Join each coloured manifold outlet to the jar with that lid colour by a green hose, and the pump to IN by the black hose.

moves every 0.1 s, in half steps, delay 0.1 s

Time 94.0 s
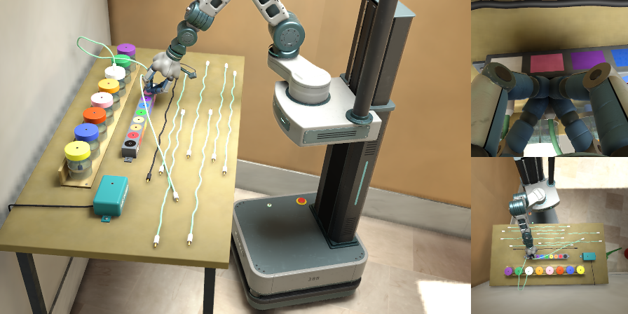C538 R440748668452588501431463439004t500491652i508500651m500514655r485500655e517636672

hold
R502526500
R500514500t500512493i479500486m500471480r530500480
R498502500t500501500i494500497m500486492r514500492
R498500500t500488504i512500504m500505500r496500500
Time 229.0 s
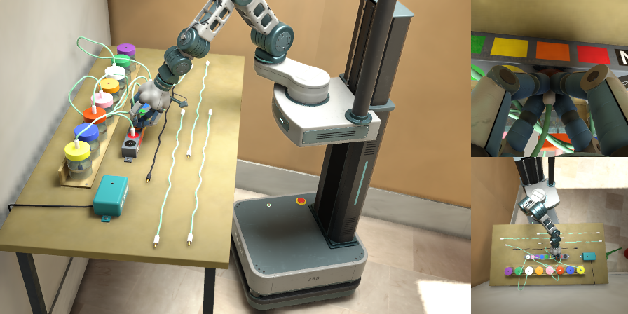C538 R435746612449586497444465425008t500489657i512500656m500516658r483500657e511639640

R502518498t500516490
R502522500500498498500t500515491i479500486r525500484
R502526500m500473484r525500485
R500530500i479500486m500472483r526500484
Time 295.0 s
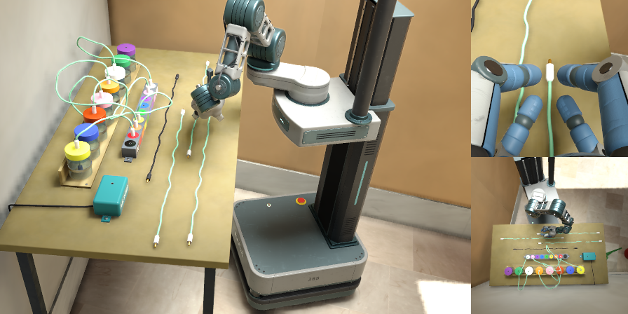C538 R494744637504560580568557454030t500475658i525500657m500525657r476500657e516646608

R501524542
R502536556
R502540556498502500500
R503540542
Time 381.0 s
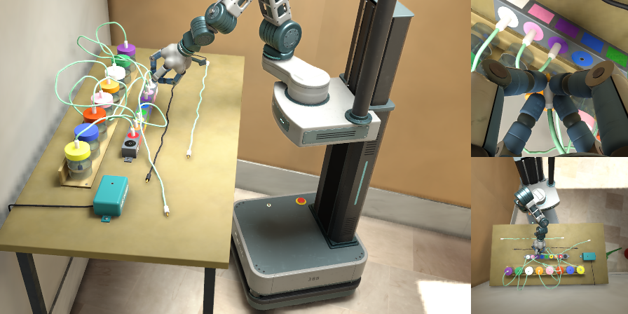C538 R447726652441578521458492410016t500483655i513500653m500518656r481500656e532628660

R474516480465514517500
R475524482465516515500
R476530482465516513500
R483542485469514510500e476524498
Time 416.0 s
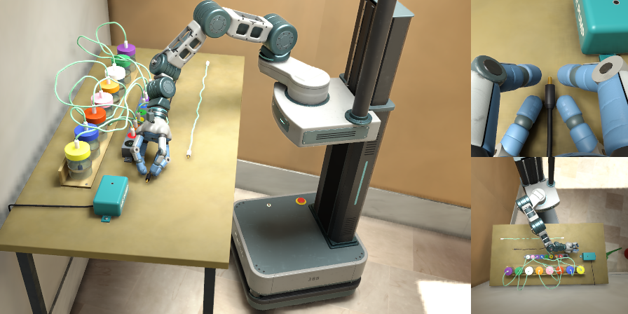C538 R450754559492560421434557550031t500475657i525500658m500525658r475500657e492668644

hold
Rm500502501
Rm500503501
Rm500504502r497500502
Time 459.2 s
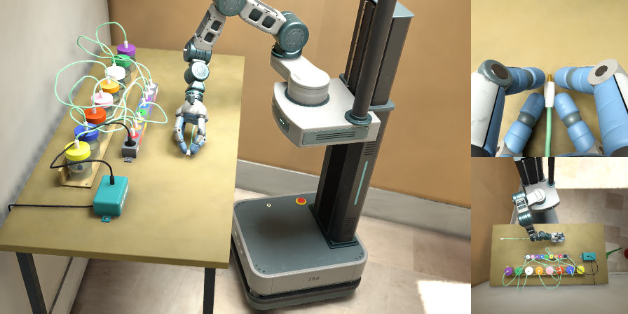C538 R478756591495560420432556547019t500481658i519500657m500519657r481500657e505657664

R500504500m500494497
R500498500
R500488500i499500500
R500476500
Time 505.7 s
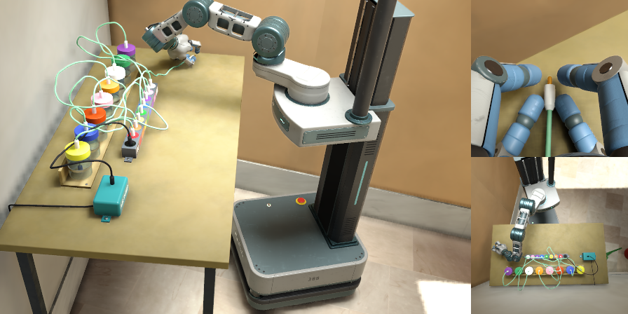C538 R471756758544560567535557426027t500475658i525500657m500521656r478500656e481677684

Rt500507500i494500500m500498502r502500502
R500510500t500503499i498500499m500501501r499500501
R500512500500502498500t500505497i493500497m500495498r505500498
Rt500507497i489500496m500491497r509500497
Rm500492497r508500497
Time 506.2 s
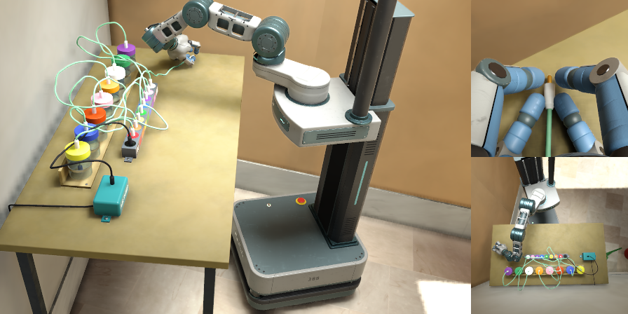C538 R471756758544560567535557426020t500480657i521500656m500519656r481500656e481678684

R500502500498500500500i494500498
R500496500
R500484500
R500466500i499500500m500492497r508500497
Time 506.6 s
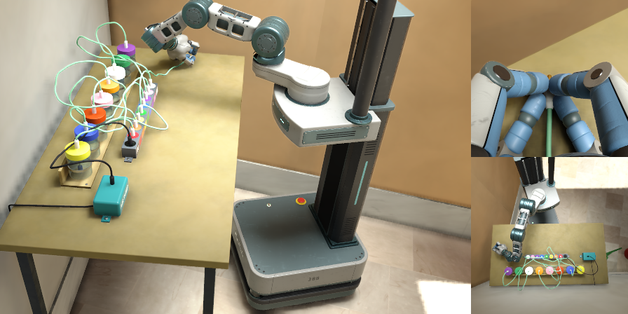C538 R471756758545560566535556425013t500486655i512500654m500518656r482500656e481678684

R496444494
R491434489
R491452491
Rm500492496
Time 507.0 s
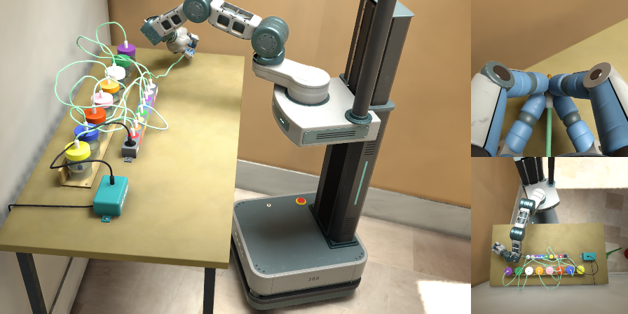C538 R470746757545560566535557425013t500486655i511500654m500518657r482500657e482671683

hold
hold
hold
hold
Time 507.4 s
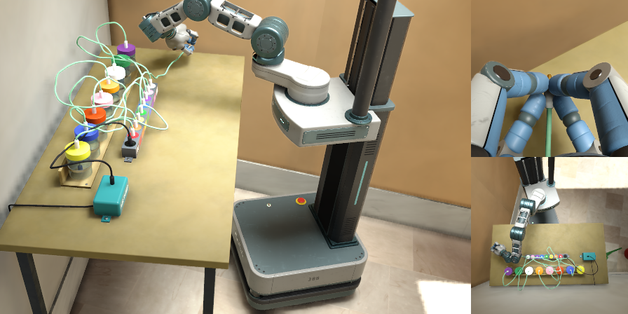C538 R470744756545560566535556425013t500486655i511500654m500518657r482500657e482671682

hold
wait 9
R500498500500500502500
R502498496499500512500
R503496492496500522500
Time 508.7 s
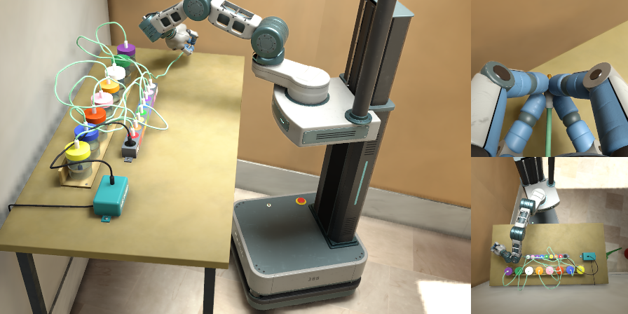C538 R469744756544561566534557425013t500486655i511500654m500518657r482500657e482670682

R505496490492500529500
R505496490492500531500
R505496490492502529500
R505496488492502529500
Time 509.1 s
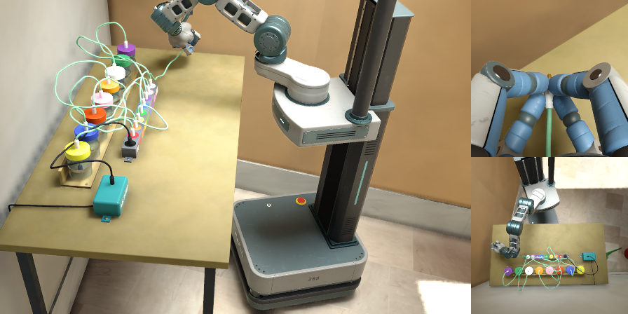C538 R470743754531570564522560423013t500486655i511500654m500518657r482500657e490656684

R505496488490502529500
R505496488490502529500
R505496488490502529500
R505498488490502529500
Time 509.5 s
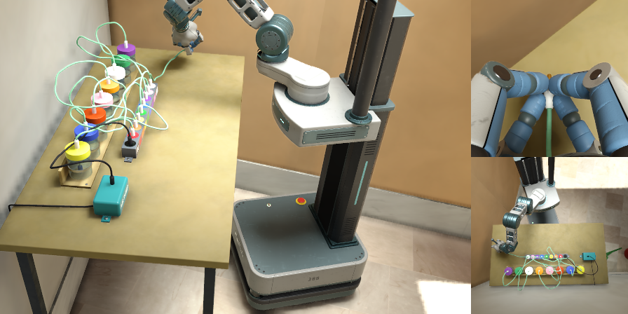C538 R470743751516579559509559420013t500486655i511500654m500518657r482500657e500645685

R505496488490504529500e555466514
R505496488490504529500
R505496486490504529500
R505496484488504529500
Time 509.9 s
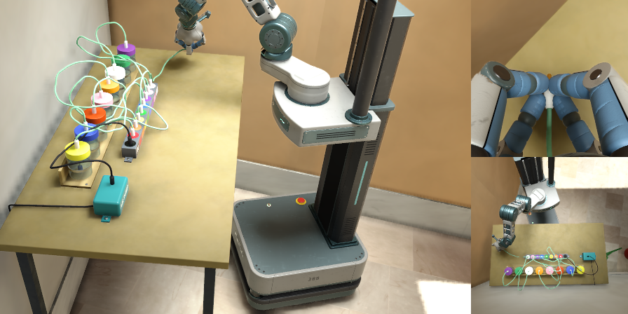C538 R471742749501584554495554416013t500486655i511500654m500518657r482500657e510638687

R505496486488504527500
R505496486488504527500
R505496484488506527500
R505496482488506527500
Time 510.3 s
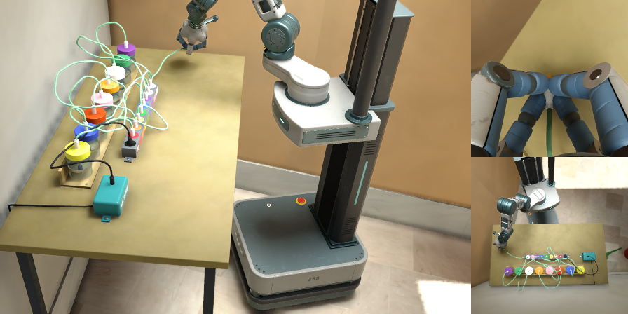C538 R471742745485586548482545413013t500486655i511500654m500518657r482500657e520633689

R505496482486506525500
R505496482486506525500
R505494482486506525500
R504494480486506525500
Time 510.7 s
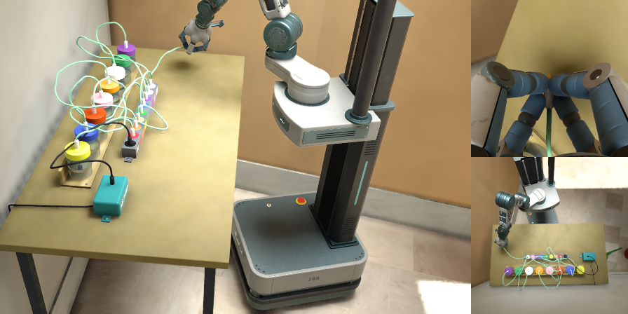C538 R472741741471586541470533410013t500486655i511500654m500518657r482500657e528630690

R504494478484508525500
R504494476484508525500
R504492476484508523500
R502492476484508521500
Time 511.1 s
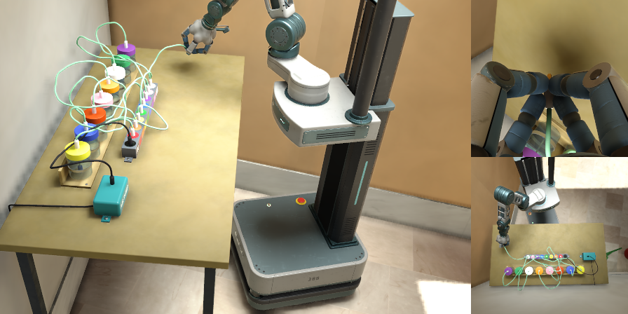C538 R472740736458584535461517410013t500486655i511500654m500518657r482500657e536628690

R501494484489504513500
R500498494494502506500
R500500498
R500500500500500500500
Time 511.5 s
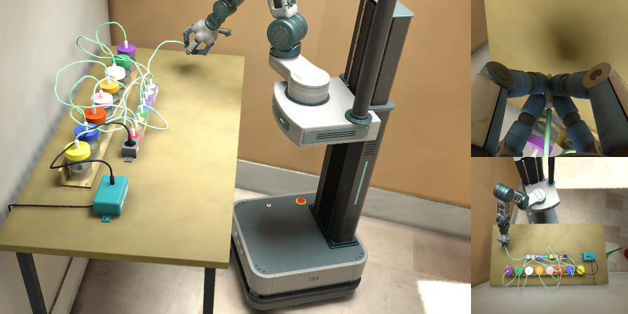C538 R472739733452582531456508410013t500486655i511500654m500518657r482500657e540627691

hold
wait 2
R501496488493504509500
R500492474485508515500
R499486466481510520500
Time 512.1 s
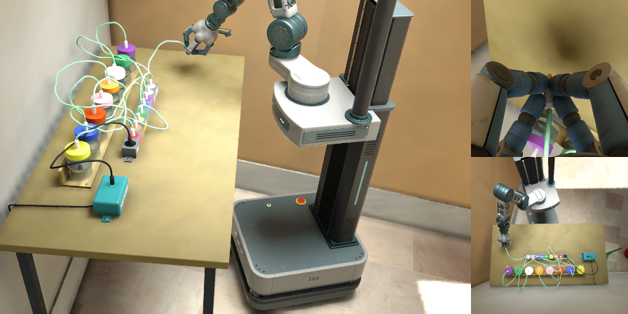C538 R472738732450582530456506411013t500486655i511500654m500518657r482500657e540627691

R497484462479510520500
R493482460479512518500e530496498
R489480459477512516500e530496498
R482476453477512514500e525496492
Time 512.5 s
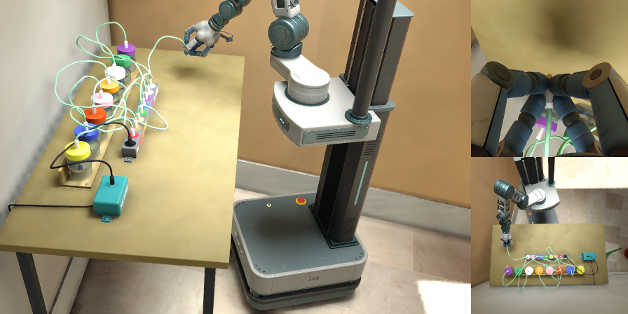C538 R471735725442578523449487415013t500486655i511500654m500518657r482500657e545625689

R474472452477512512500e519496488
R460468455479514510500e511498489
R451468460479514508500e499500490
R439470467480512506500
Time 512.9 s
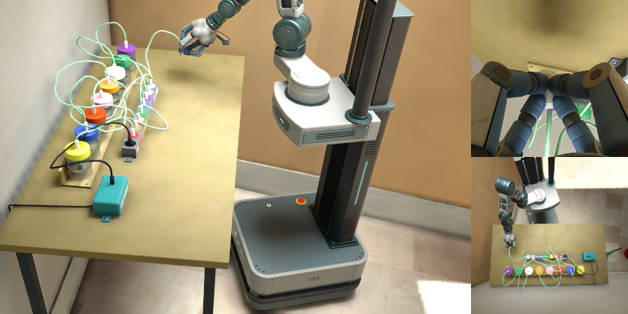C538 R465729715437576517443469424013t500486655i511500654m500518657r482500657e550625687

R434474477484510503500
R431476485488508501500
R429478490490506499500
R427482492492506499500
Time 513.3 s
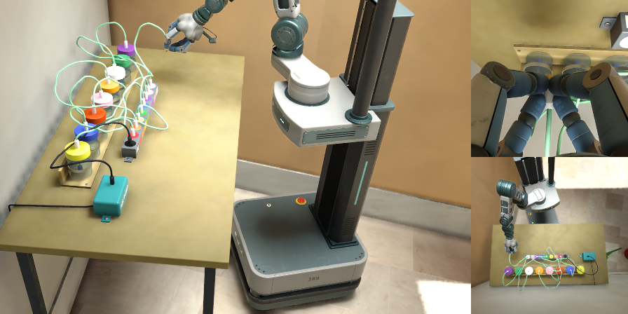C538 R452724710436576513438459433013t500486655i511500654m500518657r482500657e544625686

R427484494494506500500
R427486494496504500500
R427486490496502500500
R426488484496502500500
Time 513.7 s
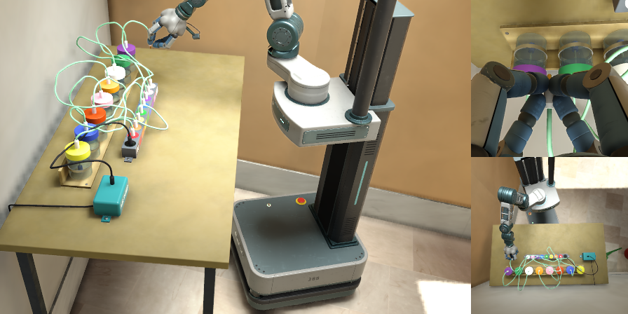C538 R437720709437577511435456437013t500486655i511500654m500518657r482500657e534627685

R426490482
R430492475
R434496471
R441506469500502500500
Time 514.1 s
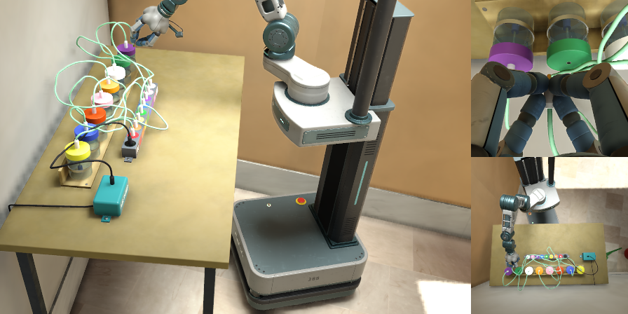C538 R422718705437577510435455439013t500486655i511500654m500518657r482500657e523631683

R450516472
R471526482
R490530495
R500520502
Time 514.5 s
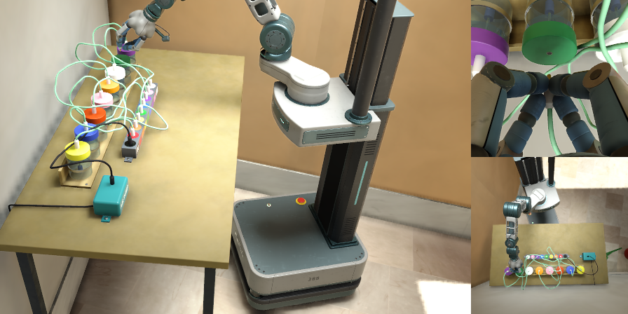C538 R411721699438578511434456439013t500486655i511500654m500518657r482500657e513634680

hold
hold
R502500500
hold
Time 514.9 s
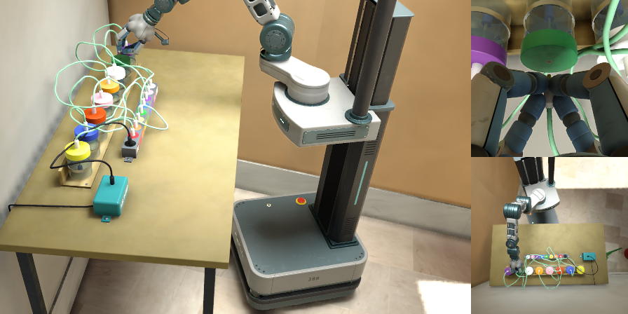C538 R411724700438577511434455439013t500486655i511500654m500518657r482500657e512635680

hold
hold
hold
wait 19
R500508500500500502500
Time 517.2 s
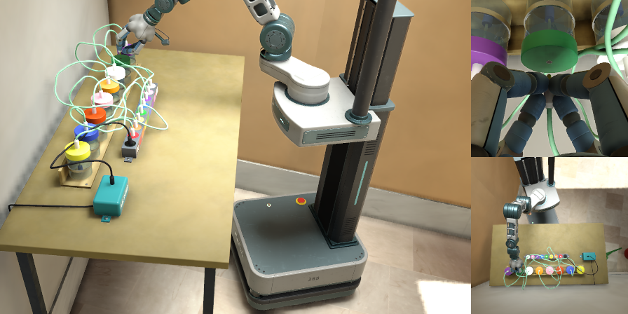C538 R412724700438577511434455439013t500486655i511500654m500518657r482500657e512635680

R500514500498500502500
R500518500
R500516500
R500512500
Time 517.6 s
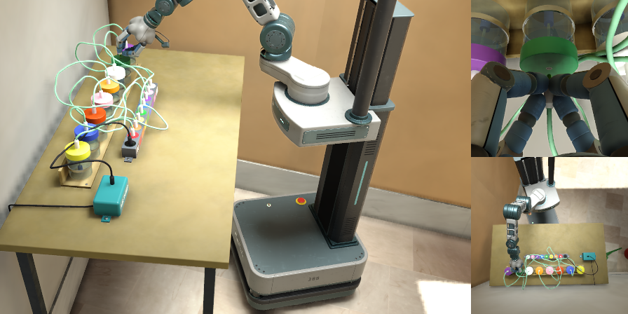C538 R411727700437577510435454440013t500486655i511500654m500518657r482500657e511636681

R500510500
R500510500
R502510500
R502506498
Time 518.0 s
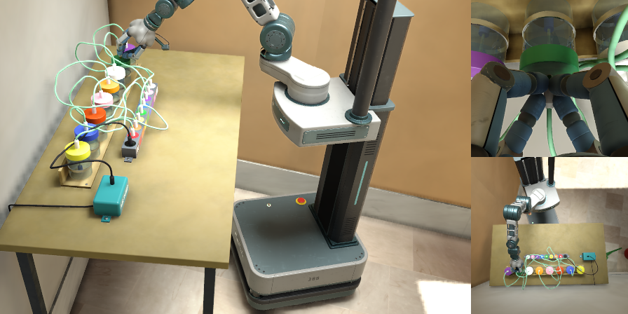C538 R411729700437577510435454440013t500486655i511500654m500518657r482500657e510637681

hold
R500504500
hold
R500504500
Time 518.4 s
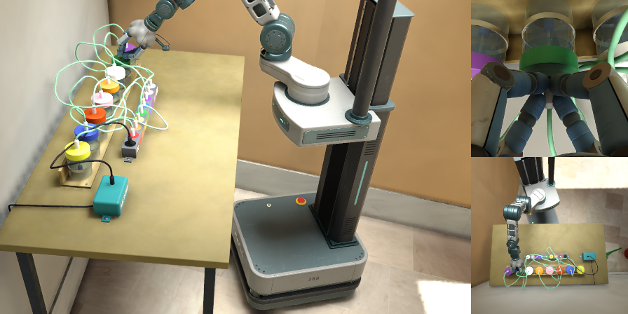C538 R412729700436577510435454440013t500486655i511500654m500518656r482500657e510637681

hold
Rt500501500i498500499m500491496r509500496
R500508500t500505497i493500495m500485492r515500492
R500512500t500507496i490500494m500482491r518500491
R500516500t500505497i492500496m500484492r516500492
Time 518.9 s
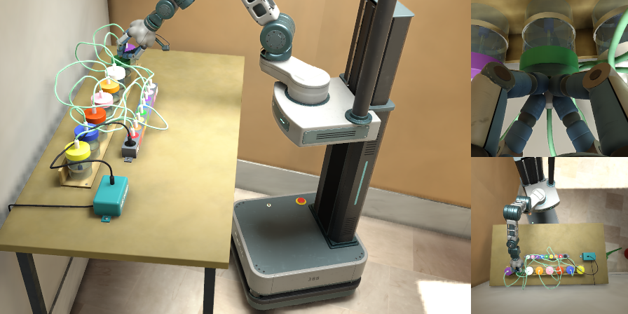C538 R412729700436576510435454440011t500487654i510500653m500517656r482500656e510637681

R500518500t500498501i502500501m500493497r507500497
R500516500t500496503i507500504m500498500r503500500
Rt500496502m500497499r503500499
Rt500498501i503500501m500496498r504500498
